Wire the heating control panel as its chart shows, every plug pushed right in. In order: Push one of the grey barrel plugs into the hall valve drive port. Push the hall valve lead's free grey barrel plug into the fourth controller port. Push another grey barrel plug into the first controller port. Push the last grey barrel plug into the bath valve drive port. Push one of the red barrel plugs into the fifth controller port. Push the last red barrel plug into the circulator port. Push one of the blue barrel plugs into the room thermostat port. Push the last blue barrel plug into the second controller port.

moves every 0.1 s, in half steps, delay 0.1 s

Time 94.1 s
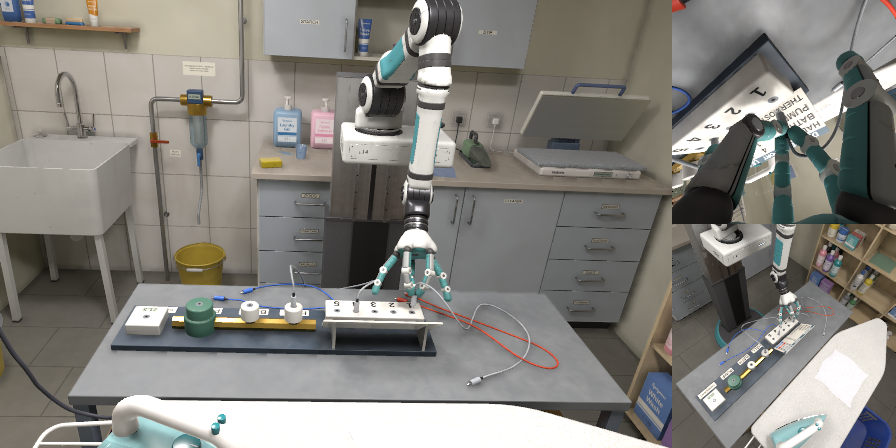C524 R560653500496576435504435424005t500492644i589471645m509508646r491508646l411471645e560503549

R498508500518496497500
R496508502512498499500
R498506500
hold
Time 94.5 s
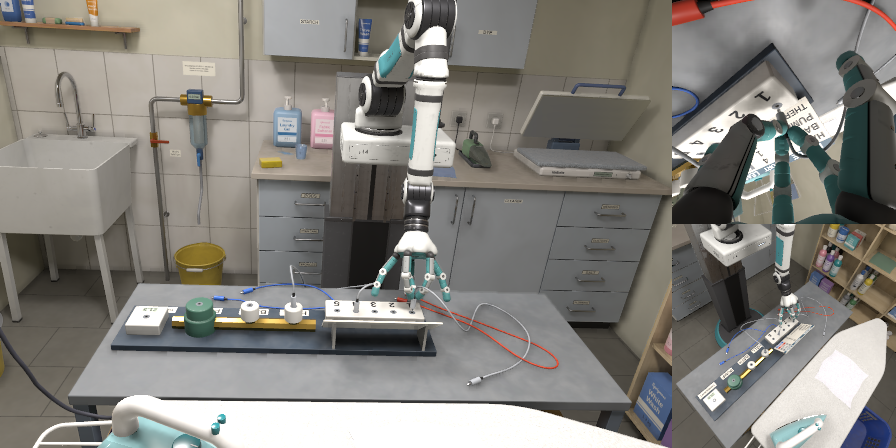C524 R560655499498582443505444418005t500492644i589471645m509508646r491508646l411471645e558502549

hold
hold
R496498504
R496500502
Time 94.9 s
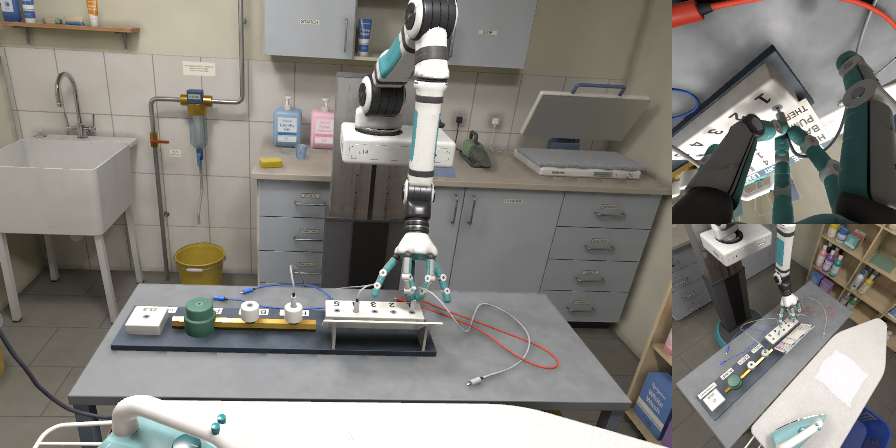C524 R560655499498582443505444418005t500492644i589471645m509508646r491508646l411471645e558503549

R496504502
R498506502
R498504504502500498500
R498504504506500494500
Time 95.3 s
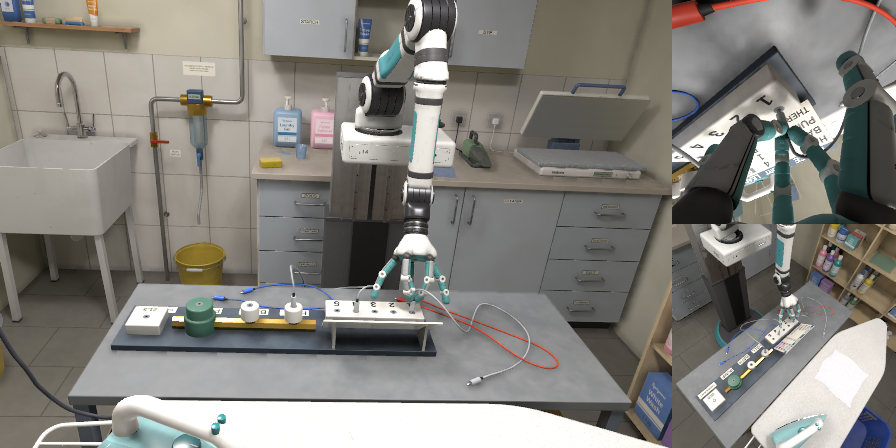C524 R560656500498583444505444417005t500493644i589471645m509508646r491508646l411471645e558503548

R496506504507500492500
R496508504506500494500
hold
R500504502502500498500
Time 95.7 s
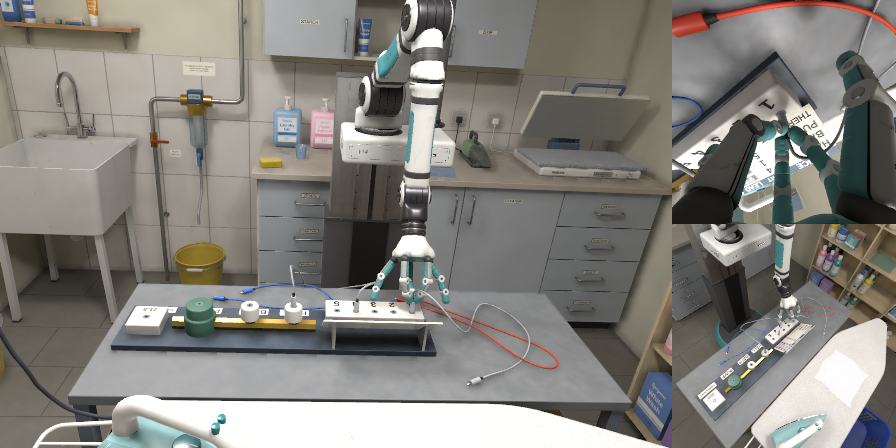C524 R560657500501585447503447415005t500493644i589471645m509508646r491508646l411471645e556503548

hold
hold
R498504502
R498506500
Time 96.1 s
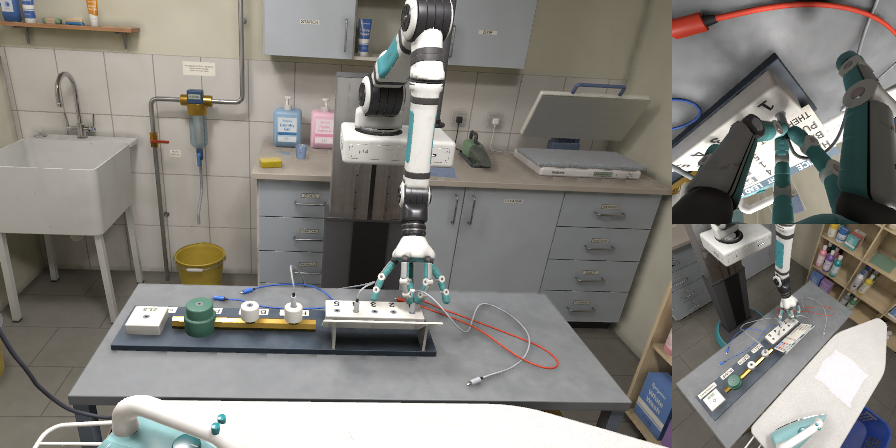C524 R560658500501585448502448415005t500493644i589471645m509508646r491508646l411471645e556504548

R498508502
R498510504
R498514506
R498516506
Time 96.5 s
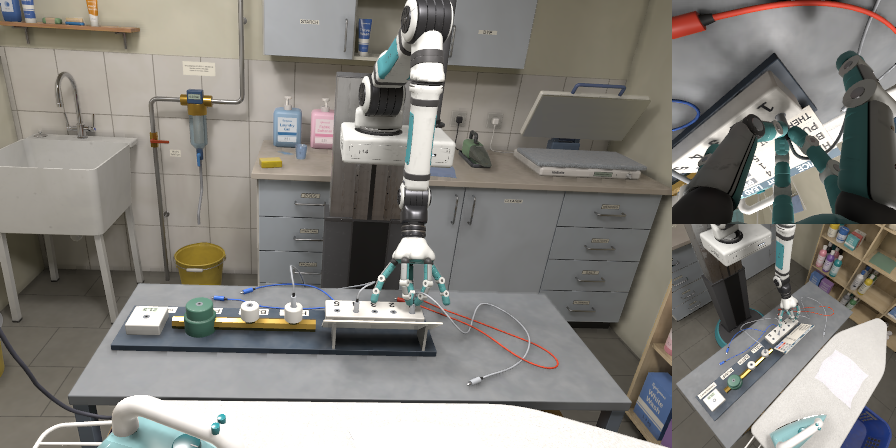C524 R560659499501585447502447415005t500494643i589471645m509509646r491509646l411471645e556505547

Rt500499500i503499499m496497498r504498498l497499499
Rt500499501i505499498l495498498
R498510504i506498497l493498497
R498508504i506498497
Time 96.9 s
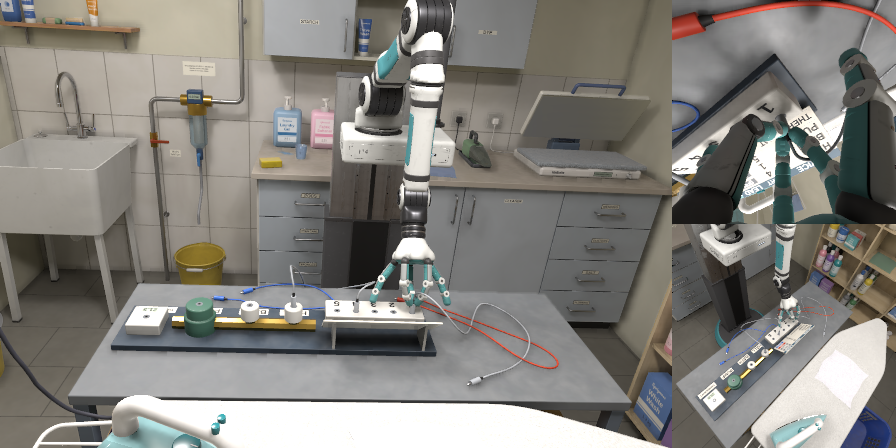C524 R560659499501585447502447415006t500493644i593470643m509510646r491510646l407470643e556505547

R498506504l496499498
Ri503499498l497499498
hold
Ri501500499
hold
R498504504t500496501i505499497m498500499r502500499l496498497
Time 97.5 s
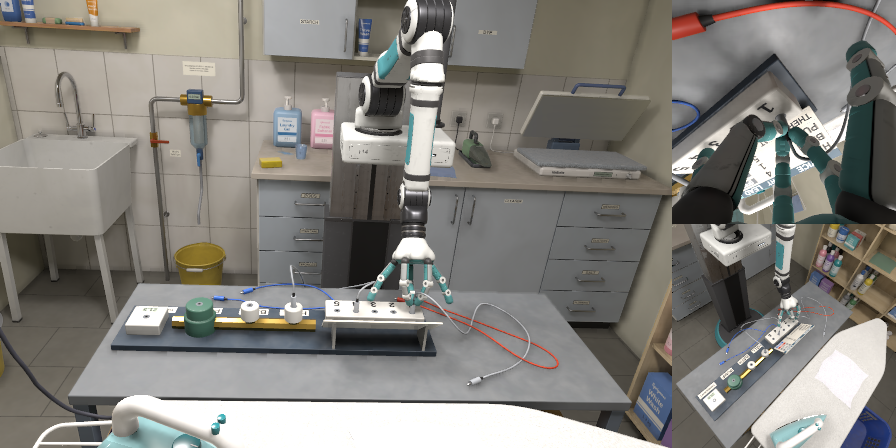C524 R560659499501585447502447415006t500493644i598468640m509510646r491510646l402468641e556505547

R498502502t500488502i510497493m502505500r498506500l489496492
R498500502t500483502i512496492m505509500r495510500l486495490
Ri510496492m505510501r495510501l488496491
R498498504i507497494m505508501
R498496506m502503501r498503501
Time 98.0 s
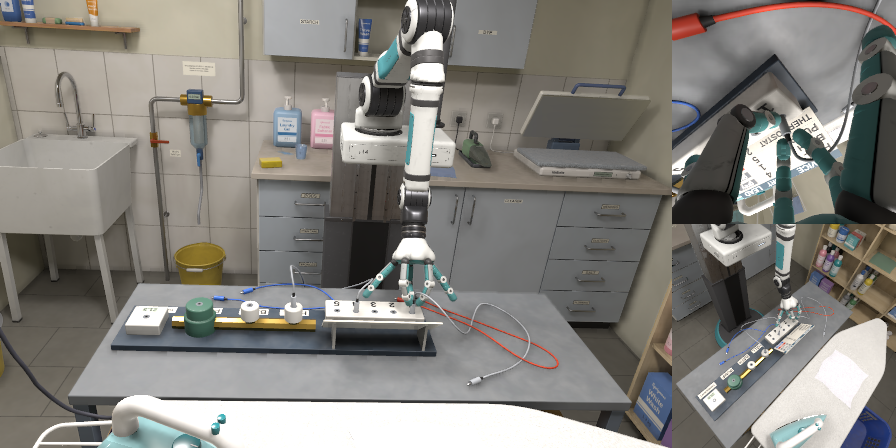C524 R560659499501585448502448415029t500477646i610464632m513518646r486518646l388463630e556504547

R497496508
R497496510i501500499
R499492514
R499488520
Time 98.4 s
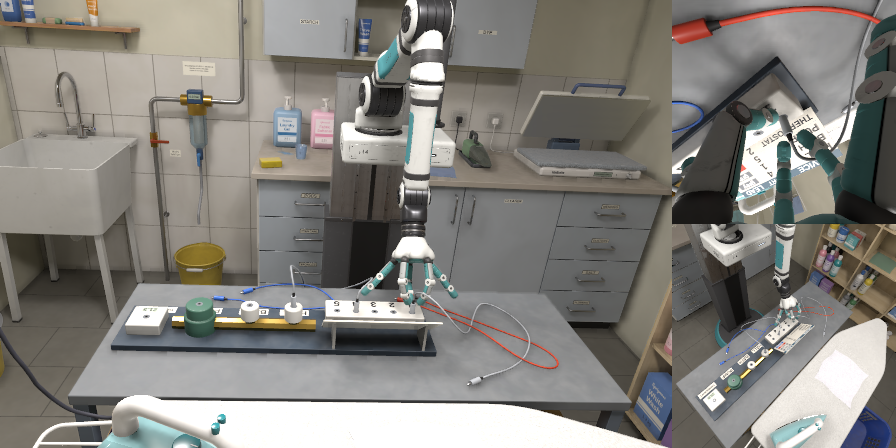C524 R560658501501585448502448415033t500476646i612463629m514520647r485520647l389464630e556503548

R498484524
R496482522
R497476516
R497474512
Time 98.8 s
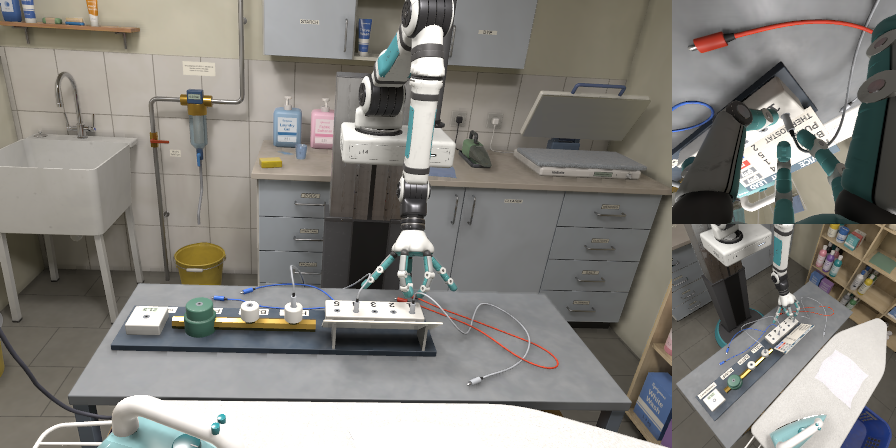C524 R560655505501585448502448415033t500476646i613463629m514520647r485520647l389464631e556500551

R497482508
hold
hold
hold
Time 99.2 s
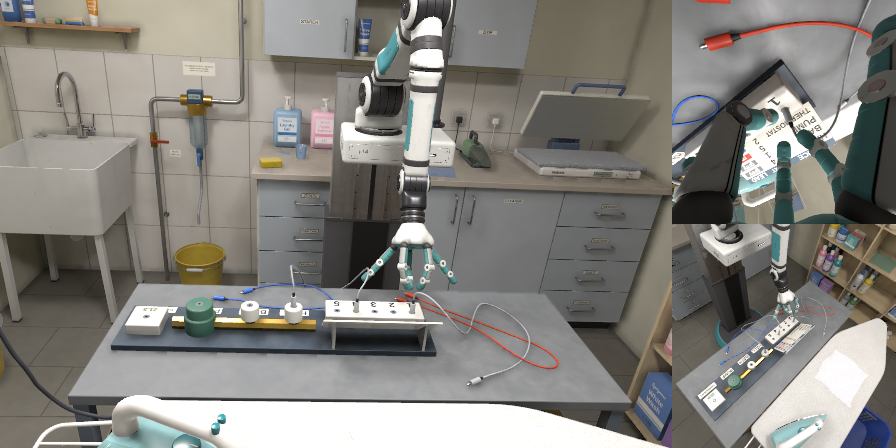C524 R560652506501585448502448415033t500476646i613463629m514520647r485520647l389464631e556498553

hold
R512492505498496500500t500501501m499498500r501498500
R528482508498492500500t500501500m499499499r501499499
R550468506494486498500t500504498i498501502m497496498r503496498l500500499
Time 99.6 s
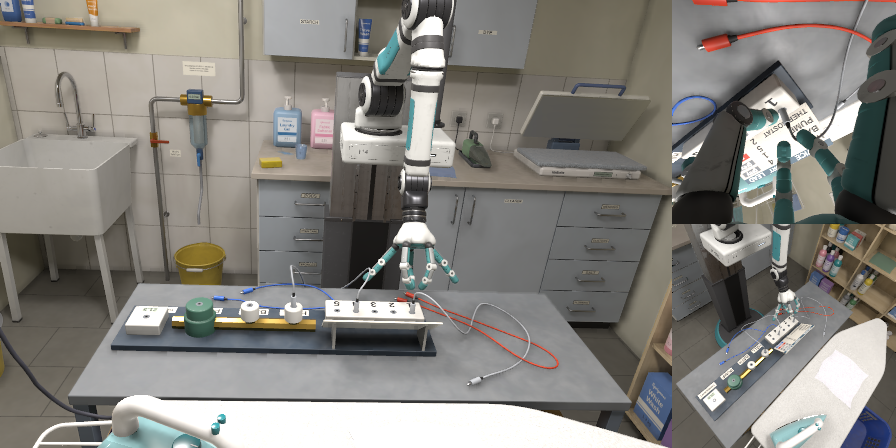C524 R563650507503585447505447415031t500476647i613463629m514519647r486519647l389464631e557496554

R568458501492482497500t500502500i501500500m499499500r501499500l499500499
R571458491494476500500t500501500m500499500r501500500
R566462481498472502500t500503499i497501502m499498499r502498499l499500499
R552470474502468506500t500500501i499500500m500500501r500500501l497499497
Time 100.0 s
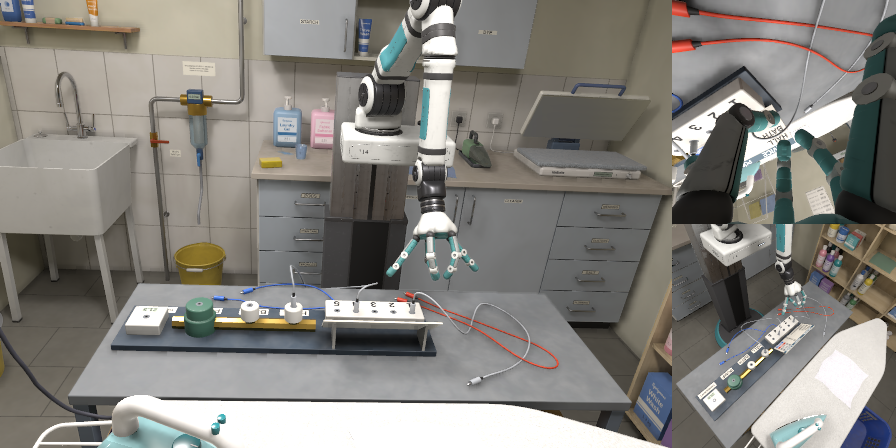C524 R578642505512583445519444419026t500479646i612464630m513517646r487518646l390464632e562491562

R540476473505468508500t500501500m499499500r500499500
R532480472505468510500t500503499i502499498m498497499r501498499l498499498
R530482472505468512500t500501500i505499496m499500500r500499500l496499496
R528486474505468514500t500499501i504499496m500501501r500500501
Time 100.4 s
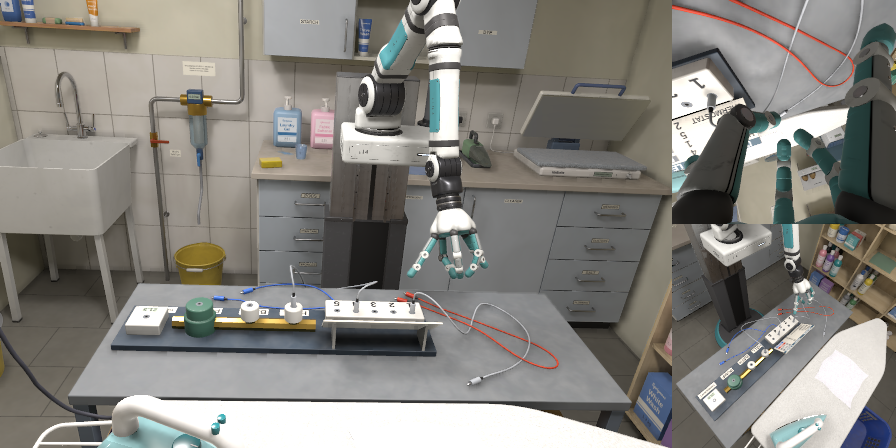C524 R587638498518586452543450425022t500481645i608465633m511515646r488516645l391464632e562489564

R524488474505468516500
R522492475505468516500i504499496
R520494475505470516500i504499496
R516494473503472518500i504499496
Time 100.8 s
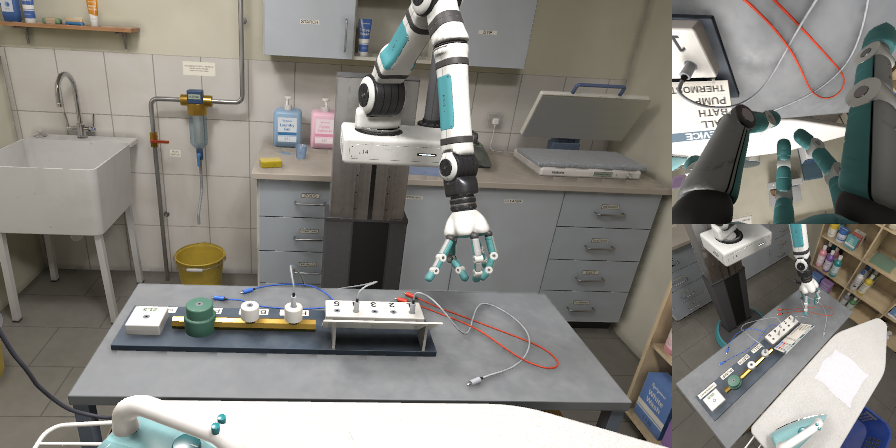C524 R592636493517590460566459436025t500479647i609465632m512517647r488517647l390465632e563490563

R516494475503472518500
R516498475505472520500i504498496
R514500475505472520500i504498496
R512500475503472520500
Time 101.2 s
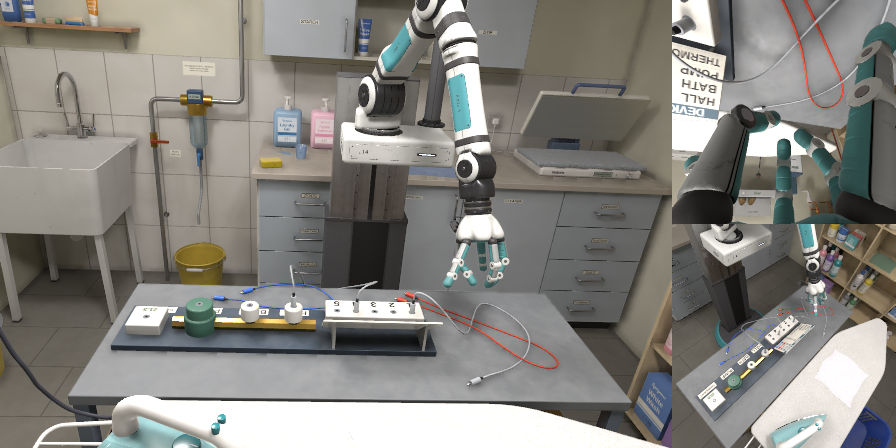C524 R596636487511593466583473452025t500479647i610464632m512517647r488517647l390465632e566493561

R510500477502472522500
R510502475504474522500i503499497
R510506477504474522500
R510506477502474524500
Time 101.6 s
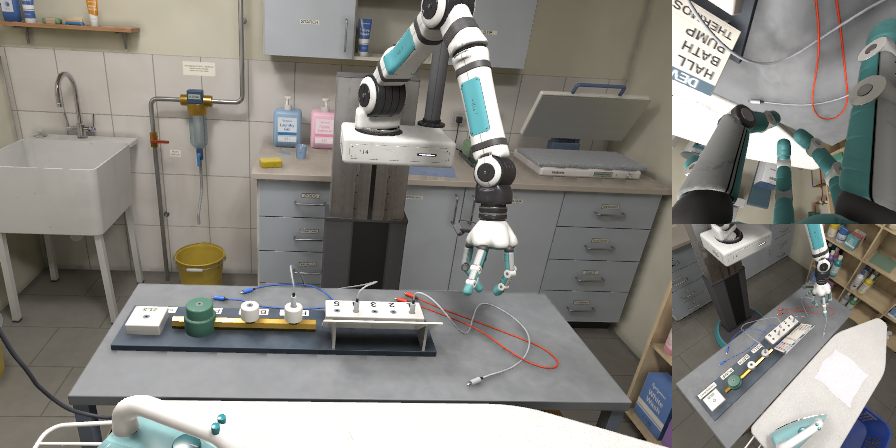C524 R598637481502595470595489470025t500479647i611464631m512517647r488517647l390465632e570498557

R510506477502474524500
R508508476502476524500
R506510478502478526500
R506512478504478526500
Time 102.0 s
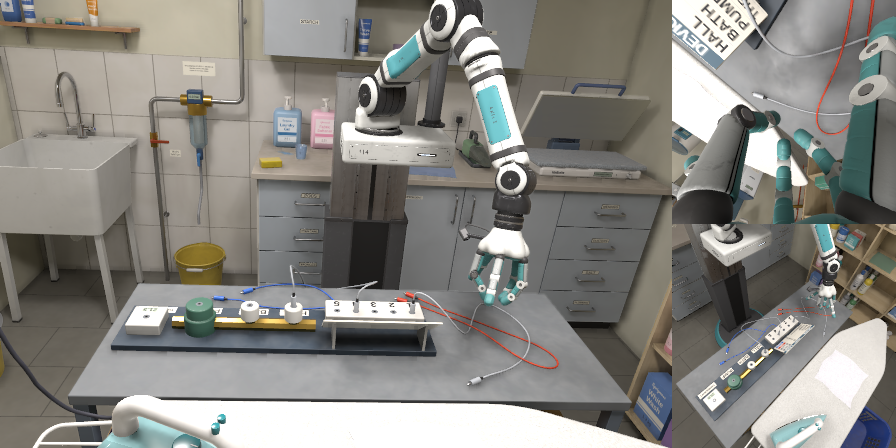C524 R600640475488595472599509488025t500479647i611464630m512517647r488517647l390465632e575504554

R506514478504478526500
R503516480502478526500
R503518480502478528500
R501518480502480528500
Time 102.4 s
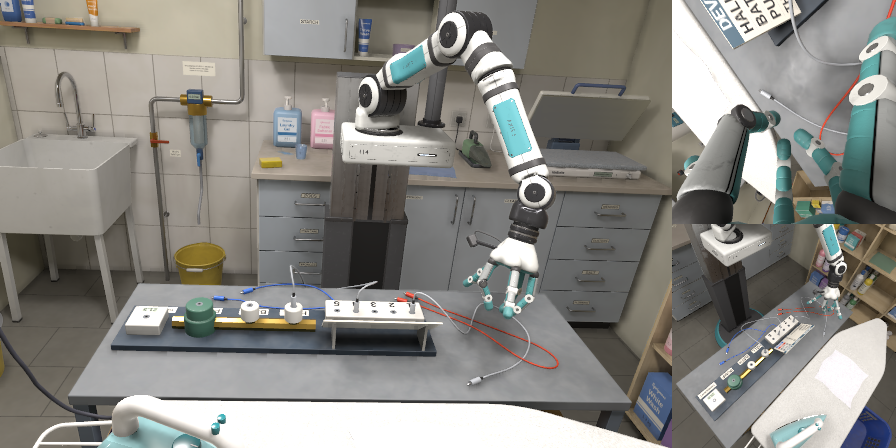C524 R601644470474592471596529505025t500479647i611464630m512517647r488517647l390465632e580513550

R501520480504480528500
R499522482504480530500
R499524482502482530500
R499526482502484530500
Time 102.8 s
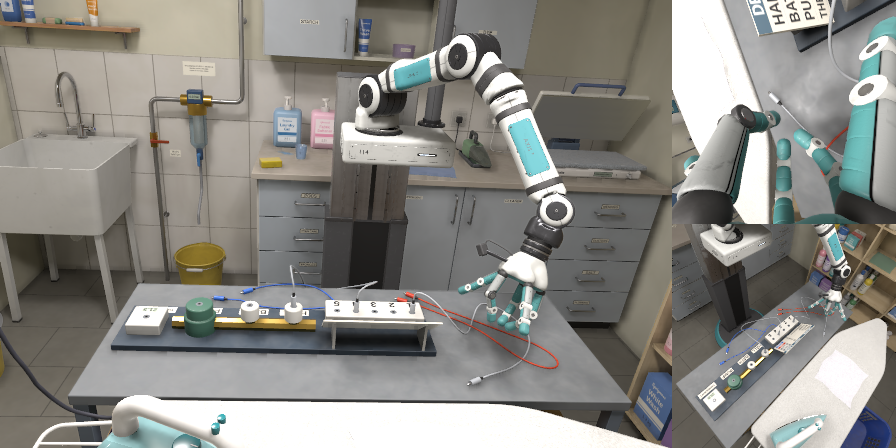C524 R601649466458585469585549520025t500479647i611464630m512517647r488517647l390465632e586525548

R497530482502484530500
R495534482500484530500
R495536482500484532500
R493538483500488530500
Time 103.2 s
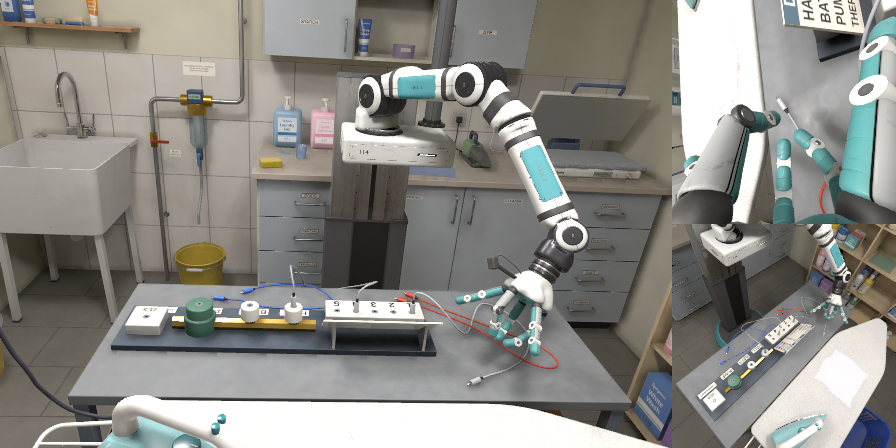C524 R600656461443574464568567530025t500479647i611464630m512517647r488517647l390465632e592541546

R493538485498490526500
R493530491499492518500
R494520496499496510500
hold
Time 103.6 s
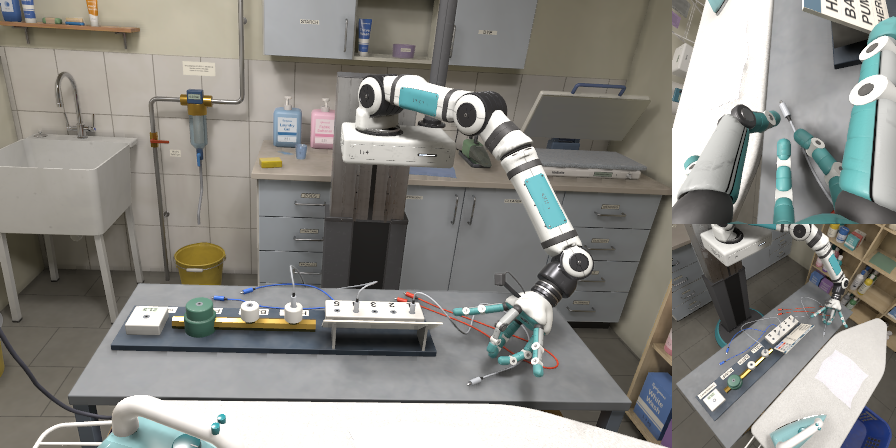C524 R599663458435565461556576533025t500479647i611464630m512517647r488517647l390465632e594555545

R496500502498500502500
hold
hold
R498498502
